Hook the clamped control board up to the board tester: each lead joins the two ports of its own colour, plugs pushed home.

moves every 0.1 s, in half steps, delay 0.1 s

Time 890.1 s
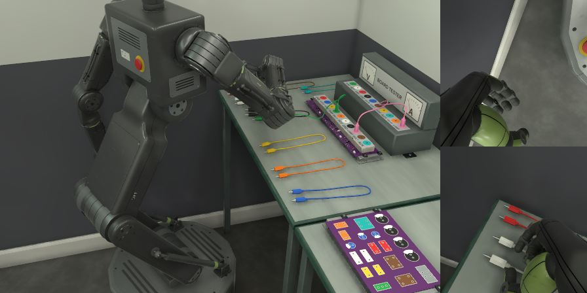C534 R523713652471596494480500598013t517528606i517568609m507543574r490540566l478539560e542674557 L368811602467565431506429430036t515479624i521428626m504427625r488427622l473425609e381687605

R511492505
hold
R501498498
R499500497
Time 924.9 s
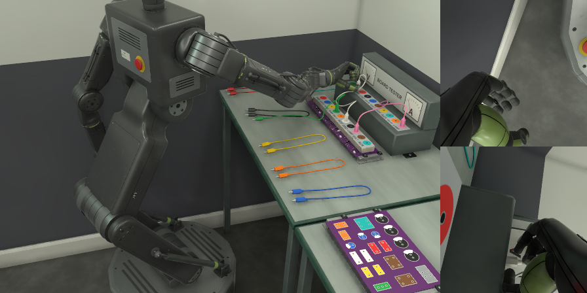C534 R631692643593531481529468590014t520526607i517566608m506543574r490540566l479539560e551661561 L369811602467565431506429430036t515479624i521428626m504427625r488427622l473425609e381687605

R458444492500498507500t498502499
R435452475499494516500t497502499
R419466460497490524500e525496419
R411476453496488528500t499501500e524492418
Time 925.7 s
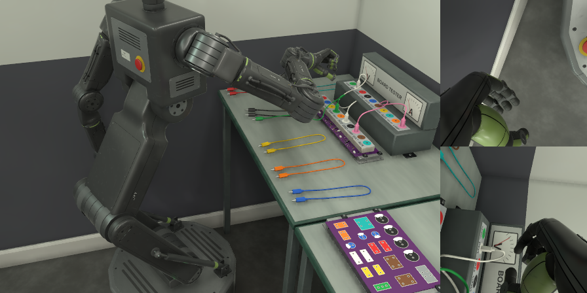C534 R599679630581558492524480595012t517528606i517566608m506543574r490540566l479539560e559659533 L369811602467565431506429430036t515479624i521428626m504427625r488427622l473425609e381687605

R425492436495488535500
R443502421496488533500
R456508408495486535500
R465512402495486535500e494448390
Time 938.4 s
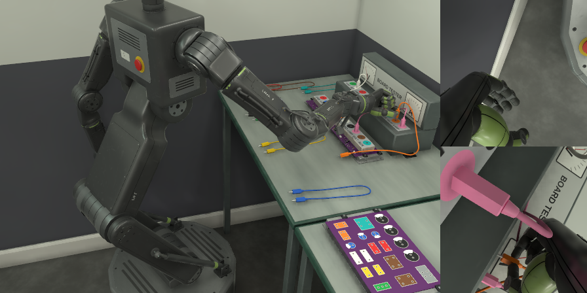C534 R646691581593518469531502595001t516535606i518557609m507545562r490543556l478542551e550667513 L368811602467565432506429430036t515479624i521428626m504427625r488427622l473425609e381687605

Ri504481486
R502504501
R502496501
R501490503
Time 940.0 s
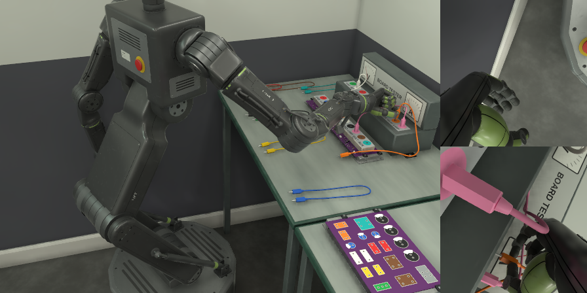C534 R647691580593520470531499595001t517535607i521557609m507545563r490543555l477542551e549668512 L369811602467565432506429430036t515479624i521428626m504427625r488427622l473425609e381687605

R499508502t502512494i500488492r500500501l501500500
R499510502t502513493i500486491
R499510502t503515491i502484489
Rt504517490i504482488
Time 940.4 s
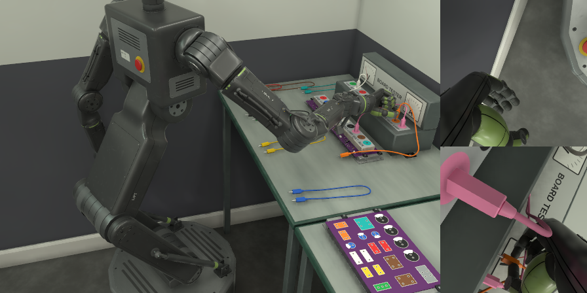C534 R646691581593520470531499595001t515535606i518557609m507545563r490543556l478542551e549668513 L368811602467565432506429430036t515479624i521428626m504427625r488427622l473425609e381687605

Rt504519488i504481486
R500508500t505520488i505480485
hold
hold
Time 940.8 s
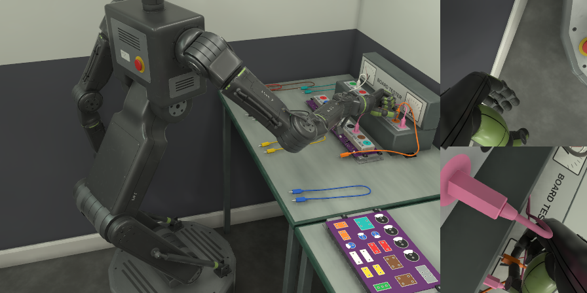C534 R646691581593520470531499595000t515536606i518557610m507545563r490543556l478542551e549668513 L369811602467565432506429430036t515479624i521428626m504427625r488427622l473425609e381687605

R500498500
R501490498
hold
Rt504516491i504483488r499500499
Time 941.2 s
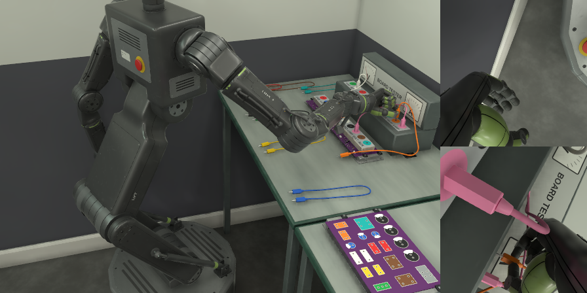C534 R647691580593521470531499595000t516536606i518557609m507545563r490543556l478542551e549667512 L369811602467565432506429430036t515479624i521428626m504427625r488427622l473425609e381687605

R499496502t502511494i503487492m500500499r499501499l500501499
Rt502509495i502489493
hold
hold
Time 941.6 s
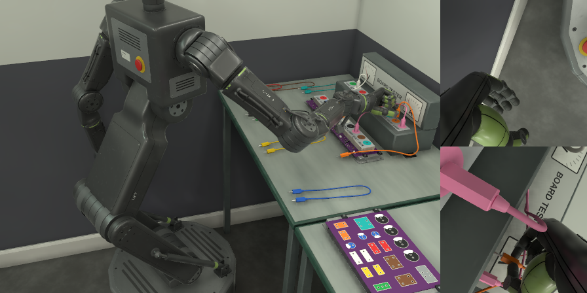C534 R646690580593521470531499595001t517535606i518557609m507545562r489544555l478543550e550667512 L369811602467565432506429430036t515479624i521428626m504427625r488427622l473425609e381687605

R503500502497500501500
R505502503
R502502504
R499504502
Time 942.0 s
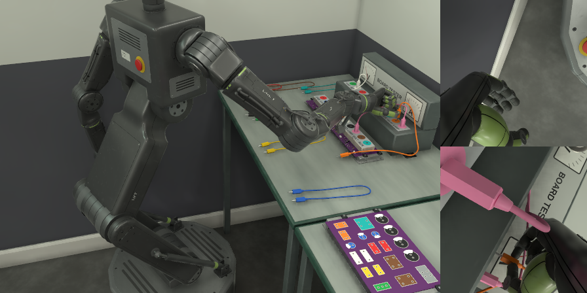C534 R647691581593520469531500595001t517535606i518557609m507545562r489544555l478543550e550667513 L369811602467565432506429430036t515479624i521428626m504427625r488427622l473425609e381687605

R499506502
R499506502
Rt502511495m500500501r500499500l501499501
R500508500t502513494i503487492
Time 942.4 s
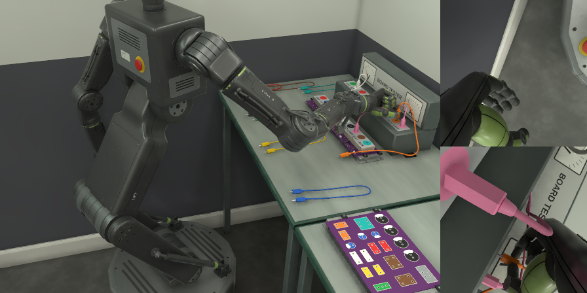C534 R647691581593520469531500595001t517535606i518557609m507545562r490544555l478542550e550668513 L368811602467565432506429430036t515479624i521428626m504427625r488427622l473425609e381687605

R500510500t502515492i503485490
R500510500t503517491i504483489
R500510500t504518489i504482487
Rt504520488i504480486
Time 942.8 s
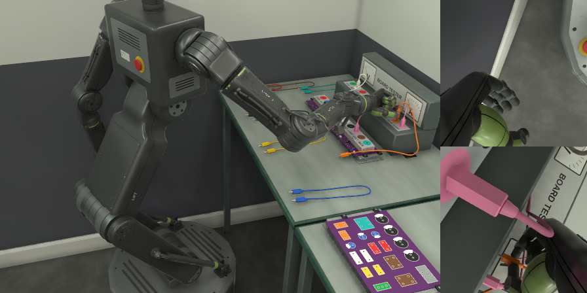C534 R647691581593520470531500595001t516535606i518557609m507545563r490543556l478542551e549668513 L368811602467565432506429430036t515479624i521428626m504427625r488427622l473425609e381687605

hold
R502500501
hold
hold
R500502500
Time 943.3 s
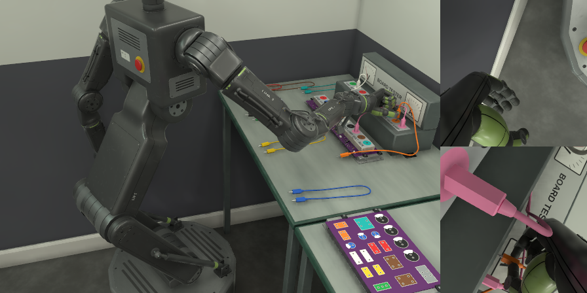C534 R647691581593520469531500595001t516535606i519557609m507545563r490543556l478542551e550668513 L369811602467565432506429430036t515479624i521428626m504427625r488427622l473425609e381687605

hold
hold
R501494498
R499486497
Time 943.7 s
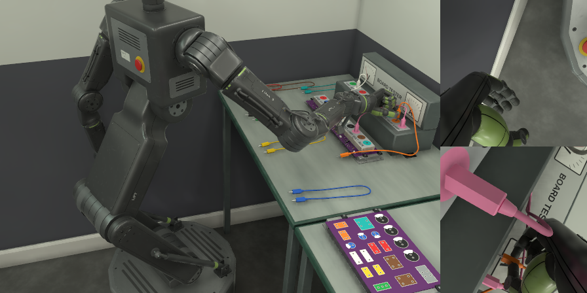C534 R647691581593520469531500595000t516535606i519557609m507545563r490543556l478542551e550668513 L369811602467565432506429430036t515479624i521428626m504427625r488427622l473425609e381687605

Rt504518489i504481487
R499492502t503514492i503485490m500500499l500501499
Rt502510495i502489493r500501499
Rr500501500
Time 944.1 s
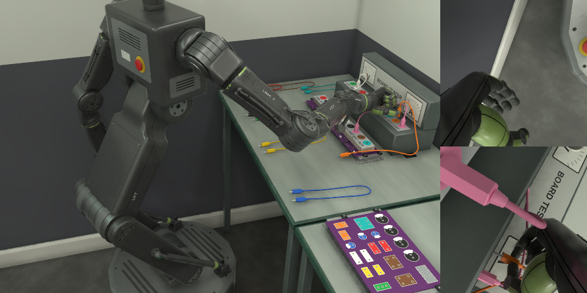C534 R647690580593520469531500595001t517535607i518557609m507545562r490543555l478542550e550667512 L369811602467565432506429430036t515479624i521428626m504427625r488427622l473425609e381687605

hold
R499500502m500500501l501499501
R496500502
R493502503497500501500
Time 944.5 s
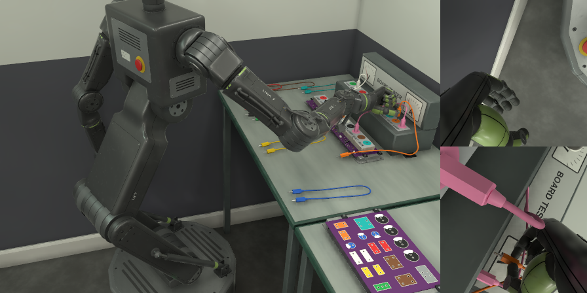C534 R647690580593521469531500595001t517535607i518557609m507545562r490544556l478542551e550667512 L369811602467565432506429430036t515479624i521428626m504427625r488427622l473425609e381687605

R494504501
R497504501
R499506502
R499506502
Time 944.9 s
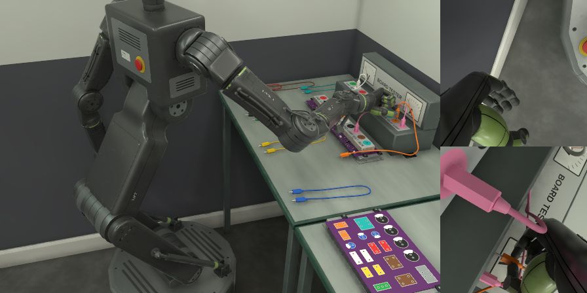C534 R646691580593520469531501595001t517535607i518557609m507545563r490544556l478542551e550667512 L369811602467565432506429430036t515479624i521428626m504427625r488427622l473425609e381687605

R499506502
R499506502
R500506500
R500504500
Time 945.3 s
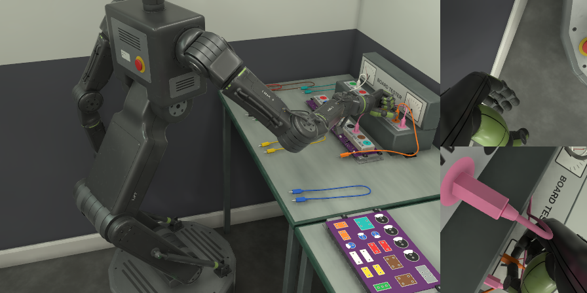C534 R646692581593520469531501595001t517535607i518556609m507545563r490544556l478542551e549668513 L369811602467565432506429430036t515479624i521428626m504427625r488427622l473425609e381687605

R500506500t502512493i503488492r500499500
Rt502514492i503486491
Rt503516491i504484489
Rt503518490i504483488
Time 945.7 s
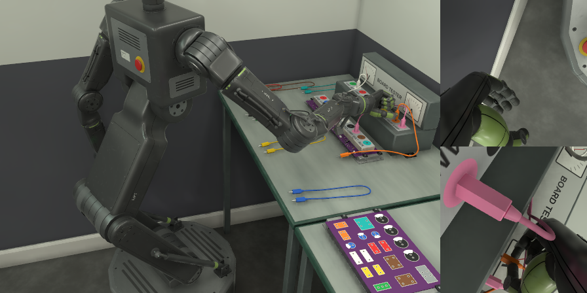C534 R646692581593520469531501595001t517535607i518556609m507545563r490543556l478542551e549668513 L369811602467565432506429430036t515479624i521428626m504427625r488427622l473425609e381687605

R500504500t503520488i504481486
Rt503520487
R499506502502500501500t504525483i506476481
R499512502504500500500t505526481i506475479
R497518501506500499500
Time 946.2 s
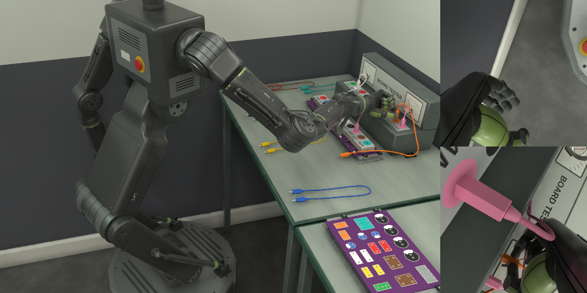C534 R646692581593520469531500595001t517535607i519556609m507545563r490543556l478542551e549668513 L369811602467565432506429430036t515479624i521428626m504427625r488427622l473425609e381687605

R497518501t505527481
R496524500503500499500
R496528500
R495532497502500501500
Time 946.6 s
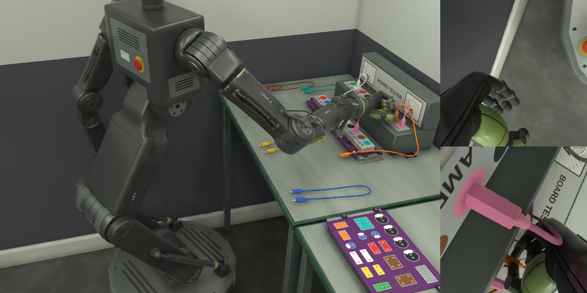C534 R646694580593519470532496595000t515536607i518557610m507545563r490543556l478542551e547671514 L368811602468565432506429430036t515479624i521428626m504427625r488427622l473425609e381687605

R496536495
R494536494501500503500
R494534494
hold
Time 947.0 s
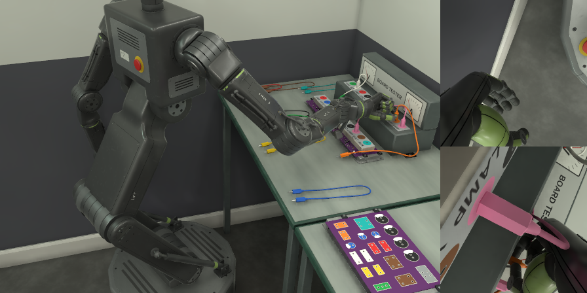C534 R646695580594519470531494595000t513538606i518558610m507545563r490543556l478542551e546672514 L368811602468565431506429430036t515479624i521428626m504427625r488427622l473425609e381687605

hold
hold
R494528494i507472477
R495530490
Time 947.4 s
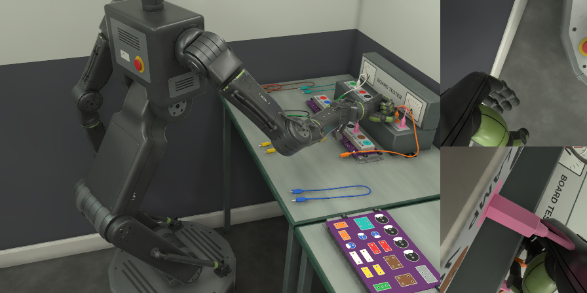C534 R646696580593520470532494595000t514538606i518559611m507545563r490543556l478542551e546672514 L369811602468565431506429430036t515479624i521428626m504427625r488427622l473425609e381687605

hold
hold
hold
R496522495495500504500
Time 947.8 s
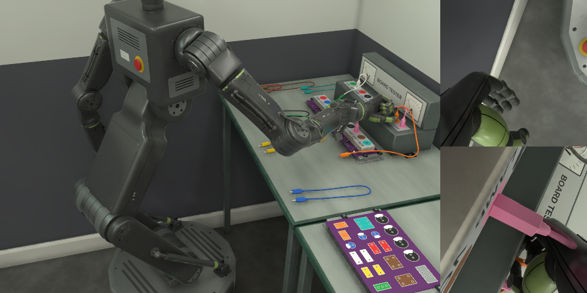C534 R646696580594520470531493595000t514539606i518560611m507545563r490543556l478542551e546672514 L368811602468565431506429430036t515479624i521428626m504427625r488427622l473425609e381687605

R497516498
R500508500495500504500
R499502502493500503500
R501496503
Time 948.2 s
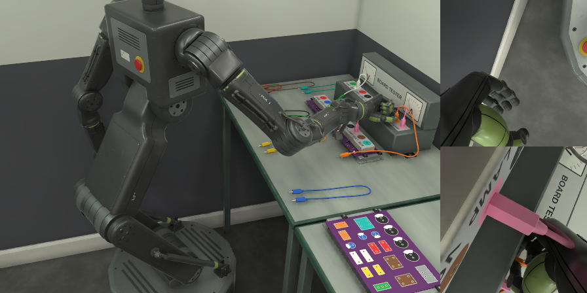C534 R646696580593521470532495595000t515539606i518560611m507545563r490543556l478542551e547671513 L369811602467565432506429430036t515479624i521428626m504427625r488427622l473425609e381687605

R501492506
R501492506496500500500
Rt505522483i506473479
hold
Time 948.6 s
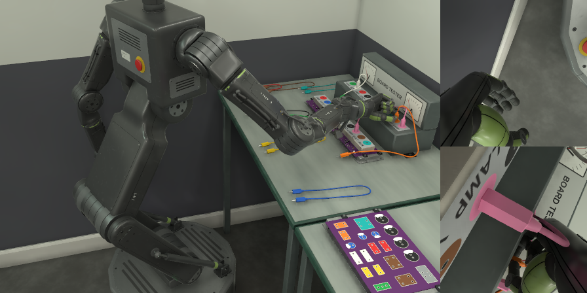C534 R646695580593521469532498595000t516538607i518559611m507545563r490543556l478542551e548670513 L369811602467565432506429430036t515479624i521428626m504427625r488427622l473425609e381687605

Rt505524481i507472477
Rt503519487i504478484
Rt501507496i501491496
Rt500499500i500501500
Rt500497500i500504500
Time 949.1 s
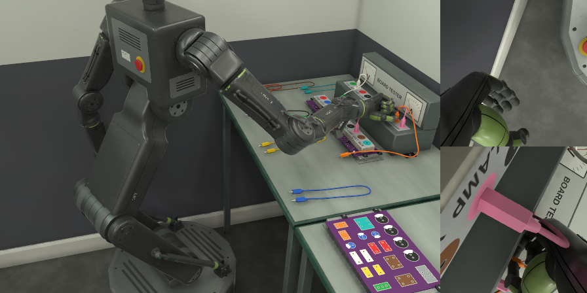C534 R646695580593521469532499595000t517537607i518558611m507545563r490543556l478542551e548670514 L369811602467565432506429430036t515479624i521428626m504427625r488427622l473425609e381687605

Rt500496500i500506500
Rt500490500i499510498m500499505r500498504l500500503
Ri499506498m500498507r500499504l500499503
Rt500495500i499502498m500498507r500498507l501498506
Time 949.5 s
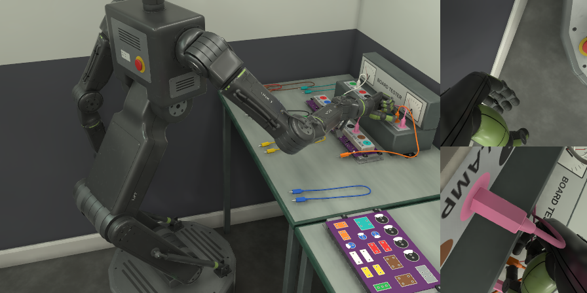C534 R646695581593520469532498595013t517528607i518567609m507544567r490541559l478541553e548670514 L369811602467565432506429430036t515479624i521428626m504427625r488427622l473425609e381687605

Rt501500499m500500506l500499503
Rm500500505r500499505l500500503
R497496501r500500502l500500502
R493486503r500500502
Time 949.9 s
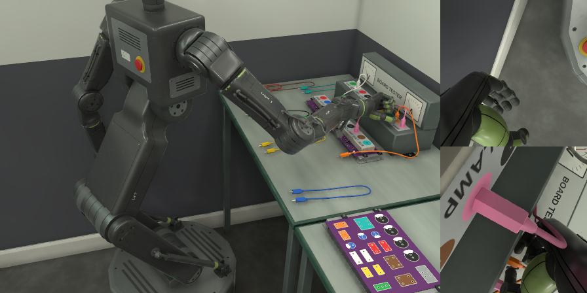C534 R646694581593520469532498595012t518528606i517567608m507543574r490540565l478540557e548670513 L369811602467565432506429430036t515479624i521428626m504427625r488427622l473425609e381687605

R488474504
R481460507l501500501
R476448508502500501500
R472438503504498509500
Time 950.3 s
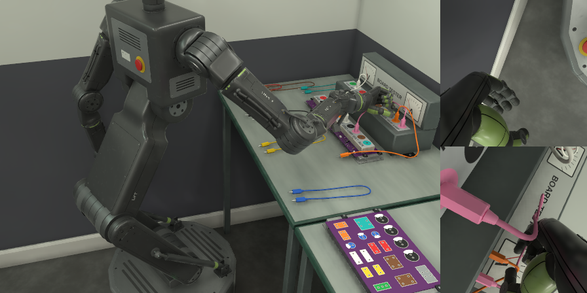C534 R642687582593521469532498595012t518528606i517567608m507543574r490540566l479540559e549667510 L369811602467565432506429430036t515479624i521428626m504427625r488427622l473425609e381687605

R467434496505498518500l500499501
R470444491505498522500
R476458489505496522500
R482468491504498519500
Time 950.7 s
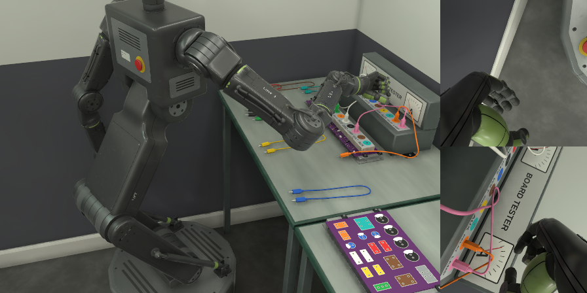C534 R636676580590535473529499596012t518528606i517567608m507543574r490540566l479539560e552658502 L369811602467565432506429430036t515479624i521428626m504427625r488427622l473425609e381687605

R485476493502498515500
R492486497
R497494501501500503500
R501500503
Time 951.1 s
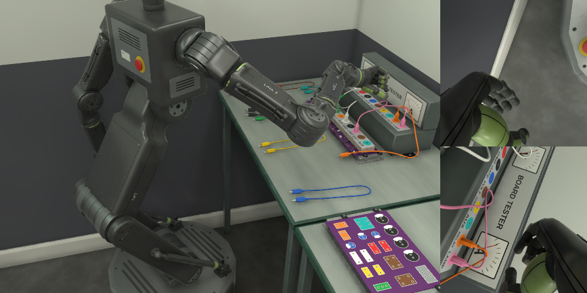C534 R633673579587542474529500596012t518528606i517567608m507543574r490540566l479539560e553654500 L369811602467565432506429430036t515479624i521428626m504427625r488427622l473425609e381687605

hold
hold
Rt500497505i499503506
Rt500487514i498515515
Rt499473518i498530516
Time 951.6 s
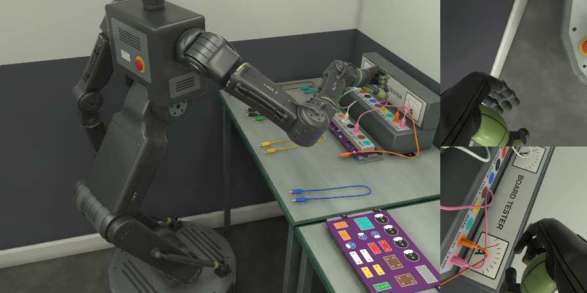C534 R634673579587542474529500596013t518527607i517567610m507543574r490540566l479539560e553655500 L369811602467565432506429430036t515479624i521428626m504427625r488427622l473425609e381687605

Rt500467512i499533508
Rt499475503
Rt498487498i501509498
Rt498494498
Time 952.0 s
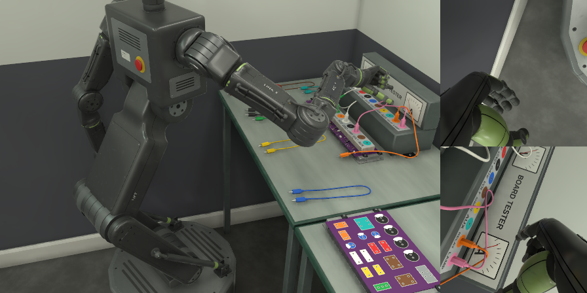C534 R634673579587542474529500596065t517493625i515603624m507543574r490540566l479539560e553655500 L369811602467565432506429430036t515479624i521428626m504427625r488427622l473425609e381687605

hold
Rt500503501i500496501
R496500500501500503500t500517502i500482502
R490500496502498508500t500516501
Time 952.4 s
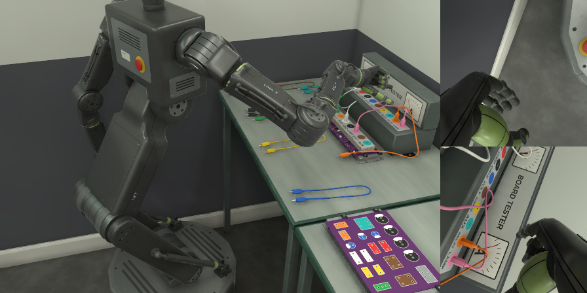C534 R634673579587542474529500596068t515490624i515603624m507543574r490540566l479539560e553654500 L369811602467565432506429430036t515479624i521428626m504427625r488427622l473425609e381687605

R486500491503498514500t500512500i500487500
R481500488503498521500t499509500i499489500
R475500487506496528500t499513500i499488500
R471502482508496531500t500513500i500488500
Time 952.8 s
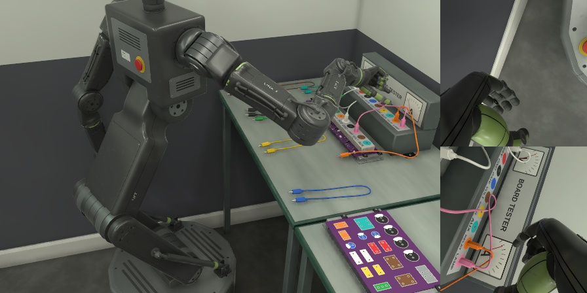C534 R630674577581554477527501596040t515508625i515583626m507543574r490540566l479539560e553650496 L369811602467565432506429430036t515479624i521428626m504427625r488427622l473425609e381687605

R468502480509496534500t500510500i500488500
R468504480508496536500t500509500i500487500
R468508480507494538500t500509500i501487500
R465514480507494538500t500510500i500493500
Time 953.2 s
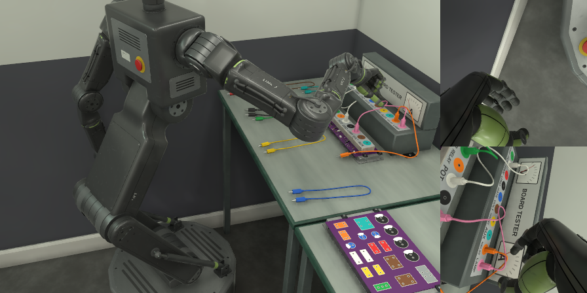C534 R622676572565574483523502597018t515522625i515567626m507543574r490540566l479539560e552642489 L369811602467565432506429430036t515479624i521428626m504427625r488427622l473425609e381687605

R463526479507496538500t501512500i501494500
R461542475509496539500t501507498i501491498l500500499
R461552475510494537500t500501500i500497500l501500500
R459554474508494536500t500508497i501492497
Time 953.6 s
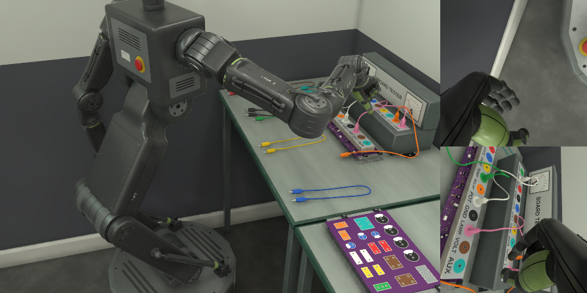C534 R615682568546588489520502598003t516533625i516558625m507543574r490540566l479539560e550639485 L369811602467565432506429430036t515479624i521428626m504427625r488427622l473425609e381687605

R459556474507496538500t500499501i500502501
R460556477507496538500t500505499i501496499
R463552479506496535500t499497501i499505501
R468544480507496530500t499500501
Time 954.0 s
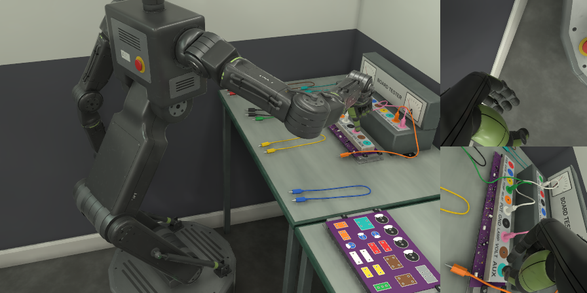C534 R604696561518598497515501599000t515536624i517554625m507543574r490540566l479539560e548637482 L369811602467565432506429430036t515479624i521428626m504427625r488427622l473425609e381687605

R474536486506496525500t500499501i499504501
R480528490504498519500
R487516494502498511500
hold
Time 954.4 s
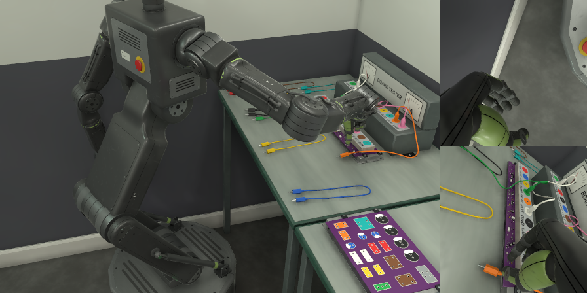C534 R598704558501600501513499599001t515535625i516559625m507543574r490540566l479539560e547639481 L369811602467565432506429430036t515479624i521428626m504427625r488427622l473425609e381687605

R499500502499500502500
hold
hold
R501514506e504502505
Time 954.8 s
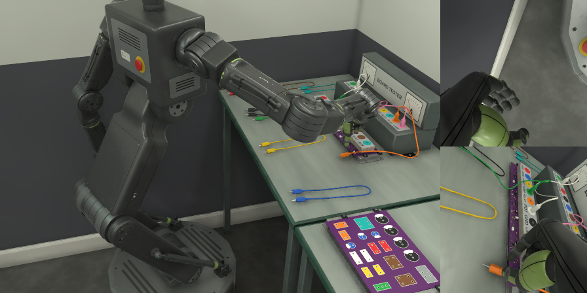C534 R598704558500600501513499599001t515535625i516559626m507543574r490540566l479539560e547639481 L369811602467565432506429430036t515479624i521428626m504427625r488427622l473425609e381687605

R505536508
R506544506
R504538505
R502522504
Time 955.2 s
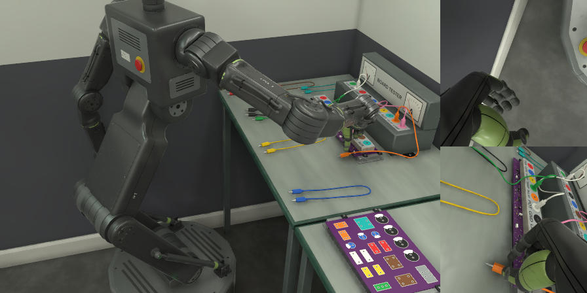C534 R599710559500600501512499599001t515535625i516559626m507543574r490540566l479539560e547642483 L369811602467565432506429430036t515479624i521428626m504427625r488427622l473425609e381687605

hold
R501500503
hold
hold
